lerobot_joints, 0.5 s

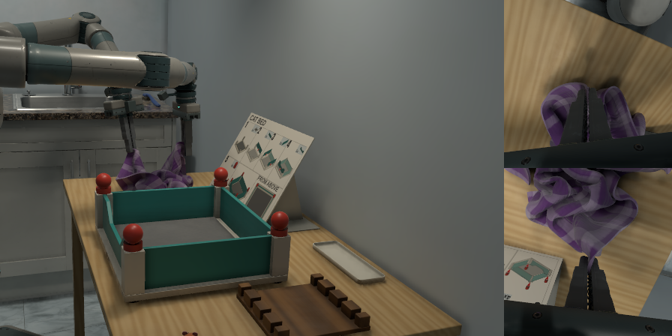R joints 88 1 -95 65 86 -85 -122, 693 70 127, 5 -3 -100, -11 99 -4, 3. L joints 103 39 -117 126 -101 60 27, 520 146 127, 14 -14 -98, 87 49 6, 4. Torso joints 705. Base. Camera 162 -1752 565, 38 89 -25, 93 -38 5
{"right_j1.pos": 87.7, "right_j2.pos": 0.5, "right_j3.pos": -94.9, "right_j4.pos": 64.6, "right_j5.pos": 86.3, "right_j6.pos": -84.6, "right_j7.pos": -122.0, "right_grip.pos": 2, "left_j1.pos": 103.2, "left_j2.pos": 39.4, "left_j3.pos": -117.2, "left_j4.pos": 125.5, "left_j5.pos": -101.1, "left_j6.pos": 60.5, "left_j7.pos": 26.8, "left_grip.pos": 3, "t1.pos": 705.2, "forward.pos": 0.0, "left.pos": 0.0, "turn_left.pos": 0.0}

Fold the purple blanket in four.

{"right_j1.pos": 96.8, "right_j2.pos": 7.3, "right_j3.pos": -93.5, "right_j4.pos": 80.4, "right_j5.pos": 88.8, "right_j6.pos": -94.0, "right_j7.pos": -89.5, "right_grip.pos": 0, "left_j1.pos": 115.2, "left_j2.pos": 43.1, "left_j3.pos": -114.0, "left_j4.pos": 128.9, "left_j5.pos": -88.0, "left_j6.pos": 67.3, "left_j7.pos": 14.8, "left_grip.pos": 0, "t1.pos": 704.3, "forward.pos": 0.0, "left.pos": -0.1, "turn_left.pos": 0.0}
